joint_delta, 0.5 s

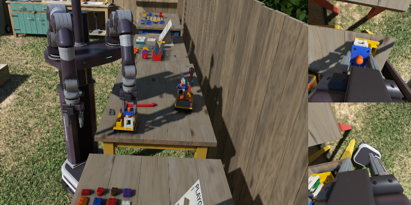R joints 20 35 47 95 -2 3 31, 344 -291 921, 0 0 -100, -75 -66 0, 56. L joints -28 63 2 90 0 25 -20, 454 -24 952, 0 0 -100, -74 -67 0, 51. Torso joints 874. Base. Camera 1461 -848 1677, -63 63 -46, 69 72 4

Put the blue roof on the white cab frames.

R500500500500500500500499 L501513505493500489499490 B500500500
